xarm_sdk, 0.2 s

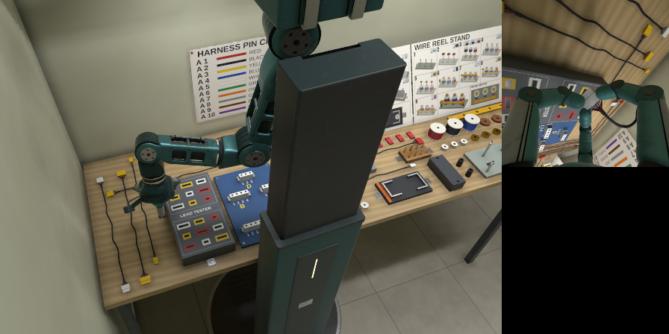R 186 322 897, 39 -5 -92, 91 -13 39, 23, tips 0 -10 130, 22 13 138, -21 12 138. Base. Camera -635 385 1924, 61 -26 -75, -37 -93 2
arm.set_servo_cartesian([186.2, 322.4, 897.2, 157.0, -0.4, 82.1])
arm.set_gripper_position(134)
arm.move_thumb(0.0, -10.0, 129.7)
arm.move_index(21.7, 12.5, 138.3)
arm.move_middle(-21.5, 12.4, 138.5)
base.move(0.0, 0.0, 0.0)

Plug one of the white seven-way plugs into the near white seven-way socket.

arm.set_servo_cartesian([150.2, 294.5, 865.2, 157.0, 4.1, 88.6])
arm.set_gripper_position(47)
arm.move_thumb(0.0, -10.1, 129.8)
arm.move_index(-2.5, -1.6, 119.8)
arm.move_middle(3.0, -1.3, 120.0)
